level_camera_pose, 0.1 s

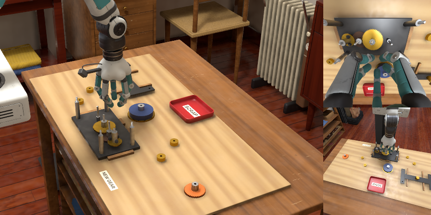R -135 870 1443, 0 100 0, 45 0 89, 30, tips 0 -23 146, 22 -7 146, 13 18 146, -13 18 146, -22 -7 146. Base. Camera 1748, 1 53 85, 100 -1 0
R466718611500600500545500589030t500500500i500500500m500500500r500500500l500500500 B500500500

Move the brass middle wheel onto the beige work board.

R460718604500600500546500589031
